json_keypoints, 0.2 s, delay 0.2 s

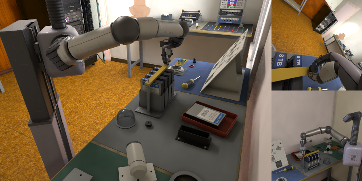R 534 -46 182, -1 -1 -100, -8 100 -1, 20, tips 12 23 105, 20 56 105, 5 55 105, -8 36 47. Base. Camera 217 -936 554, 15 85 -50, 98 -19 -3
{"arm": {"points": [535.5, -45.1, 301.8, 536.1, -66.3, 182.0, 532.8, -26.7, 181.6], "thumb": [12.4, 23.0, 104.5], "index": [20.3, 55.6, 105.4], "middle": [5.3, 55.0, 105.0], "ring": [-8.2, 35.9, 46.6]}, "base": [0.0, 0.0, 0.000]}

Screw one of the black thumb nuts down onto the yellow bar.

{"arm": {"points": [533.9, -46.1, 301.0, 523.0, -54.4, 181.1, 542.6, -37.2, 181.0], "thumb": [12.9, 24.2, 104.3], "index": [19.9, 55.1, 105.4], "middle": [4.9, 54.2, 104.7], "ring": [-8.2, 35.5, 46.9]}, "base": [0.1, -0.1, 0.000]}
